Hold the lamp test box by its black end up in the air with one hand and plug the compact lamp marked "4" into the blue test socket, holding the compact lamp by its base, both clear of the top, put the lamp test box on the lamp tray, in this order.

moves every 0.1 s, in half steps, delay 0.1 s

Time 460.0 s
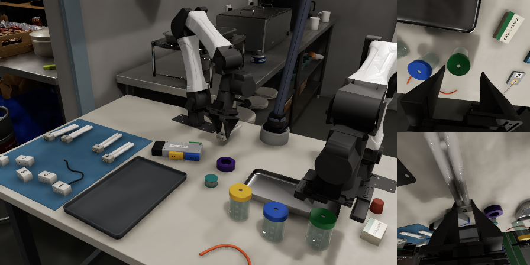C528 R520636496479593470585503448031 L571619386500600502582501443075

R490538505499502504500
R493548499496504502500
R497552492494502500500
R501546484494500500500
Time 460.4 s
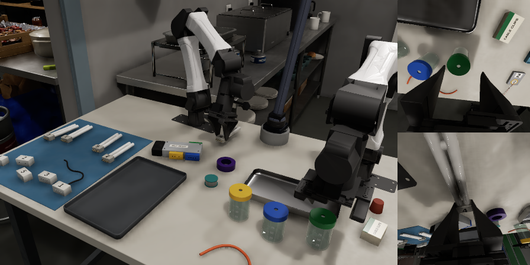C528 R519640498478593471585504447031 L571619386500600502582501443075

R504532482
hold
hold
R505522483493500499540 L500500500500500500477
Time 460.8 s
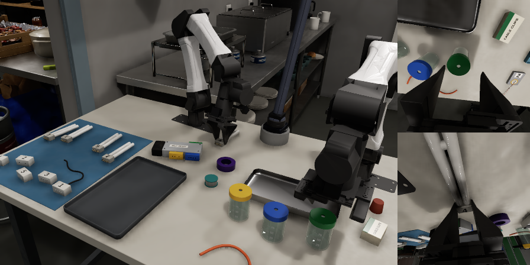C528 R519643498477593471585505448031 L571619386500600502582501443075

R505522483493502499540
R504520484494502500535
hold
hold
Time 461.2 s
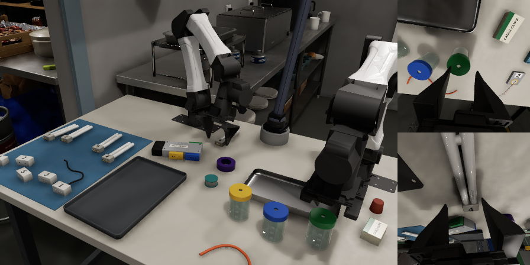C528 R516643500473592473585510449074 L571619386500600502582501443052

hold
R527504468 L490488510497500500500
R525474471488504486500 L471470528493498499500
R523436472493506487500 L448450558486498498500
R521392475500510486500 L423432593482498496500
R501358470508524483500 L406420620477498498500
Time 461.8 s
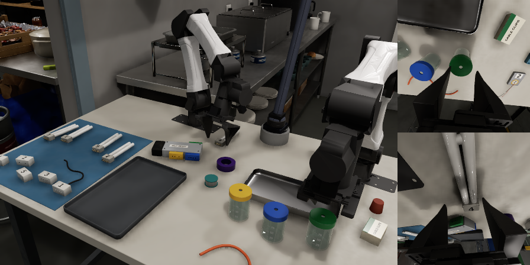C528 R516642499474592472585509449075 L569619388501600501582500443052

R462352470521544481500 L400418637475494501500
R422376475533562479500 L402438641476490499500
R393412484543572475500 L405466641479488496500
R384448492546574466500 L408488638479486496500
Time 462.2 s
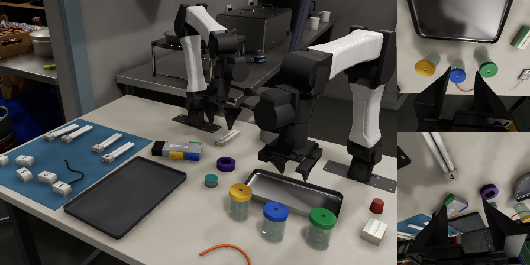C528 R515620488479594474574498433075 L553610407501600492578495438052

R381472498540574458500 L408502638477484501500
R382494496531572452500 L409512640478484506500
R382514493517570450500 L413516644478484509500
R385538496509566450500 L421516648478484515500
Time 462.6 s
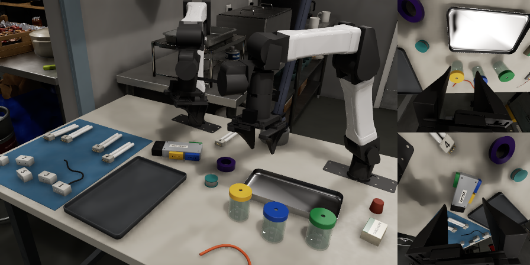C528 R494614484488599498539503408075 L539608429499599484578490438052

R391560502502562455500 L423516648479484519500
R409574500495550462500 L429522650481484523500
R435584499491536472500 L433530655485486524500
R463576498491520480500 L436540657487486526500
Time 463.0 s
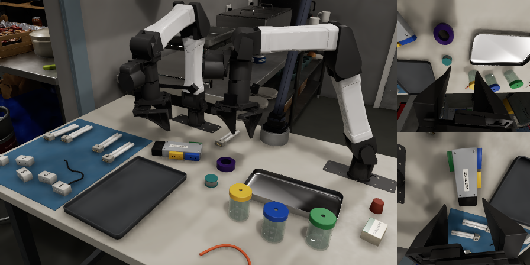C528 R475621485509600505503504400075 L529610453494597476579490439052

R486554492 L438550662489488526500
R494528486 L442556660492488529500
L448562657495488528500
L460566635495488526500
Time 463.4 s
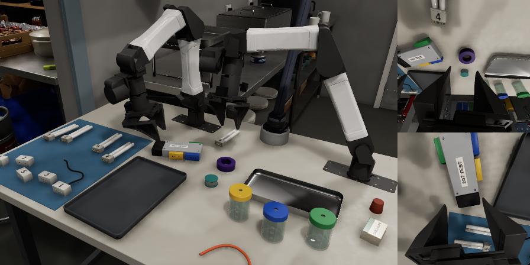C528 R471630486516599502494503400075 L523616478485595472579495439052

L472570603496490521500
L478562564
R504508501498500496500 L484544532
hold
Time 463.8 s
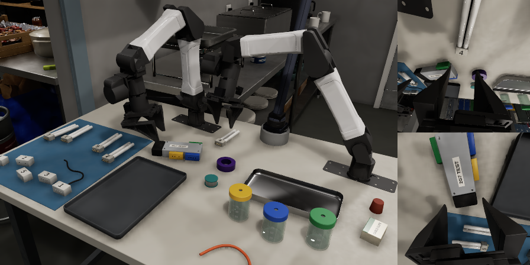C528 R470630485516599500494501400075 L520624497477593471580501440052

L489524497
hold
R500518497497498497500 L493532496496498499500
R497540492496496499500 L489550497498504496500
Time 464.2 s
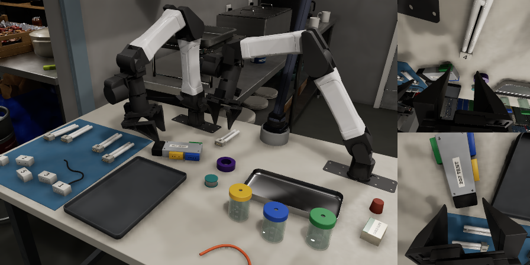C528 R470630485516599500494501400075 L519625499474592471581504442052

R495560490 L489574497500506492500
R497574494497496497500 L490596493
R499572499498496496500 L495604490500504489500
R501562501498496496500 L503596489500504489500
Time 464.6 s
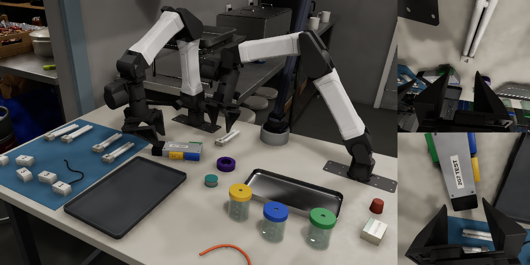C528 R470635485517599500495501400075 L518630499475592471581504441052

R501546501498498496500 L503576494500502492500
R500532500
L499534501
hold
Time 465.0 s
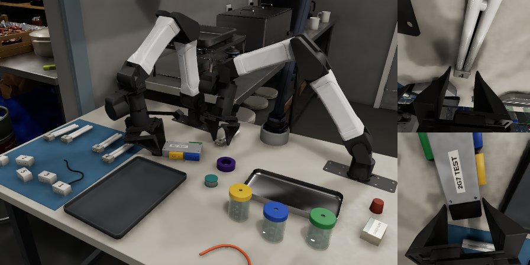C528 R471642485518598501496502400075 L519641497478593470580499440052

hold
L503518500
L503512503
L502508507500500497500
L499504510499502499500
L497500511500502500500
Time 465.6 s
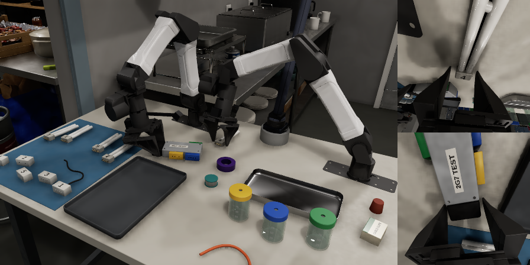C528 R470643485517599500496501400075 L518641498477593471580501440052

L495498511500502503500
hold
L496502510
L497502509499502501500
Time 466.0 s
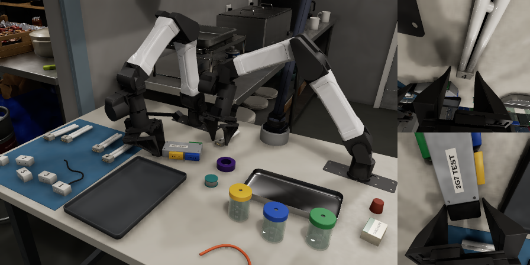C528 R470643485517599500496501400075 L518640498476593471580501440052

L496502507
R504508504500500497460 L496502507499502501460
R504508504500500497460 L494502506499502501460
R504508504500500497460 L494502506499502501460
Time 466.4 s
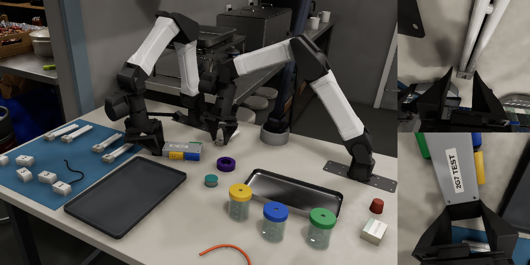C528 R470643485517598500496501400059 L518640499476593471580501440034

R504508504500500497490 L494502506499502501490
R504508504500500497490 L494502506499502501490
R504508504500500497490 L494502506499502501490
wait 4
R499472499499500499500 L494468506500502503500
R496438493494498500500 L496432504503502506500
R501406482482496505500 L506392494509500503500
R510384463465492511500 L519360477517496500500
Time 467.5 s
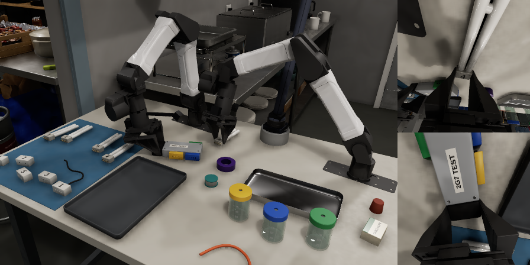C528 R470642485518598500496501400059 L518639499476593471580502440031

R524386440443486520500 L536332454537490499500
R539400418426478523500 L548314435557484501500
R548416397414470526500 L560312419572480505500
R548426386406466527500 L576322420581482508500
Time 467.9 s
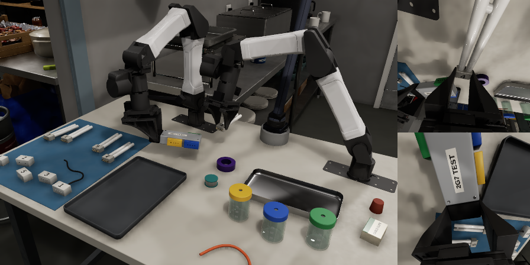C528 R470627479506598481501481402059 L519622494476595480582509444031

R543420376400464530500 L597342435584490510500
R540400367393462531500 L606352458585496515500
R546376367389458533500 L614354473584502522500
R557356375386454533500 L617348487580504532500
